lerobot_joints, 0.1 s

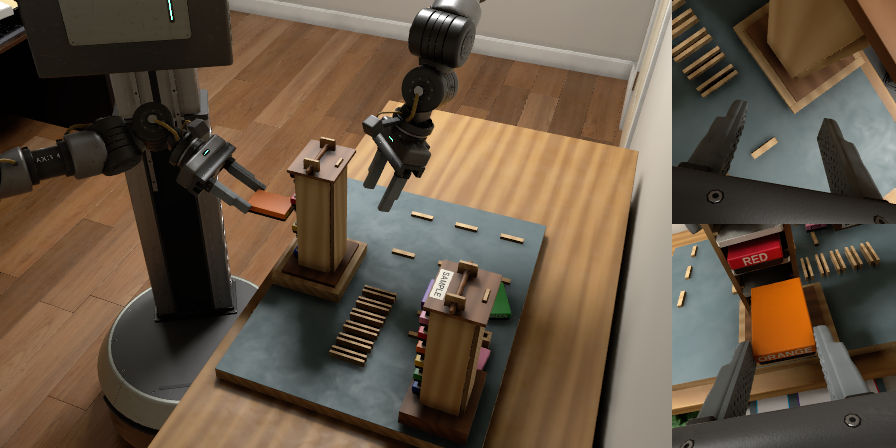R joints 54 4 -105 118 11 -63 -121, 356 187 978, 45 75 -48, 86 -51 0, 47. L joints 109 76 -121 117 -59 13 -127, 411 404 1003, 6 -38 -92, -98 -20 1, 57. Torso joints 814. Base. Camera 1374 189 1756, -76 11 -64, 15 99 0
{"right_j1.pos": 54.3, "right_j2.pos": 4.4, "right_j3.pos": -105.0, "right_j4.pos": 117.8, "right_j5.pos": 11.2, "right_j6.pos": -63.4, "right_j7.pos": -121.4, "right_grip.pos": 43, "left_j1.pos": 108.8, "left_j2.pos": 75.7, "left_j3.pos": -120.7, "left_j4.pos": 116.8, "left_j5.pos": -59.5, "left_j6.pos": 13.2, "left_j7.pos": -126.9, "left_grip.pos": 52, "t1.pos": 814.2, "forward.pos": 0.0, "left.pos": 0.0, "turn_left.pos": 0.0}

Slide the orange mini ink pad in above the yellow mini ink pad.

{"right_j1.pos": 53.8, "right_j2.pos": 2.4, "right_j3.pos": -105.1, "right_j4.pos": 116.6, "right_j5.pos": 11.7, "right_j6.pos": -64.3, "right_j7.pos": -121.7, "right_grip.pos": 37, "left_j1.pos": 108.8, "left_j2.pos": 75.6, "left_j3.pos": -120.7, "left_j4.pos": 116.9, "left_j5.pos": -59.5, "left_j6.pos": 13.1, "left_j7.pos": -126.8, "left_grip.pos": 52, "t1.pos": 814.2, "forward.pos": 0.0, "left.pos": 0.0, "turn_left.pos": 0.0}
